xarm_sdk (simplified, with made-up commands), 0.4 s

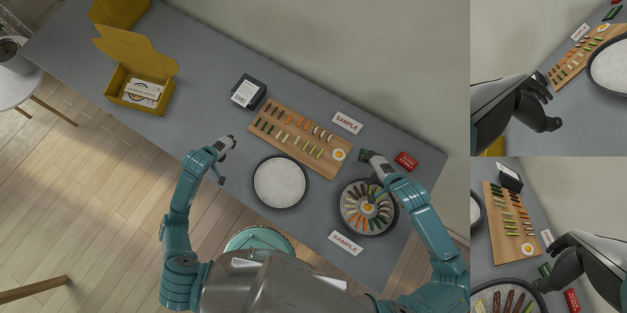R 486 -271 148, 5 2 -100, 97 24 5, 65, tips 15 7 125, 21 87 126, 4 87 125. L 464 236 148, 5 -2 -100, -93 37 -6, 42, tips 15 -19 124, 21 -75 125, 4 -76 125. Base. Camera 215 114 1066, 25 9 -96, 19 -98 -5
right.set_servo_cartesian([486.0, -271.4, 147.8, 177.2, -0.4, 104.1])
right.set_gripper_position(579)
right.move_thumb(14.9, 6.7, 124.8)
right.move_index(21.0, 87.2, 125.5)
right.move_middle(3.7, 87.2, 125.5)
left.set_servo_cartesian([463.9, 236.2, 148.1, -176.8, 0.1, -111.9])
left.set_gripper_position(373)
left.move_thumb(14.5, -18.6, 124.1)
left.move_index(21.1, -75.5, 125.1)
left.move_middle(4.0, -75.8, 124.8)
base.move(0.0, 0.0, 0.0)

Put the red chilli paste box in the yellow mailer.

right.set_servo_cartesian([527.6, -354.8, 145.2, 178.6, -0.4, 86.2])
right.set_gripper_position(598)
right.move_thumb(15.0, 5.5, 124.7)
right.move_index(21.0, 88.0, 125.5)
right.move_middle(3.7, 88.2, 125.5)
left.set_servo_cartesian([463.7, 236.4, 147.9, -176.8, 0.1, -111.9])
left.set_gripper_position(376)
left.move_thumb(14.5, -18.9, 124.8)
left.move_index(21.0, -76.2, 125.0)
base.move(0.0, 0.2, 0.0)
